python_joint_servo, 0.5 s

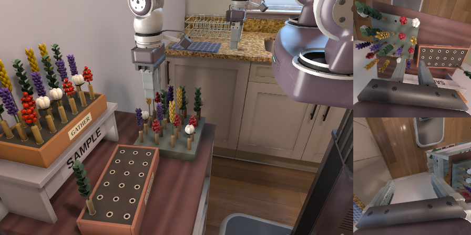R joints 26 7 28 129 0 16 -26, 285 -301 247, 0 0 -100, 0 100 0, 94. L joints -5 33 16 102 -1 29 10, 448 153 221, -1 1 -100, -6 100 1, 34. Torso joints 911. Base. Camera 196 694 511, 27 -80 -54, -95 -32 -1
right.servo_j([0.461, 0.131, 0.484, 2.244, -0.001, 0.284, -0.461])
right.gripper.move(0.094)
left.servo_j([-0.093, 0.575, 0.283, 1.781, -0.014, 0.511, 0.166])
left.gripper.move(0.034)
torso.move(0.911)
base.move(0.000, 0.000, 0.000)

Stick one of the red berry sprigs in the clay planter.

right.servo_j([0.462, 0.131, 0.484, 2.244, 0.002, 0.284, -0.464])
left.servo_j([-0.106, 0.600, 0.295, 1.770, 0.000, 0.485, 0.167])
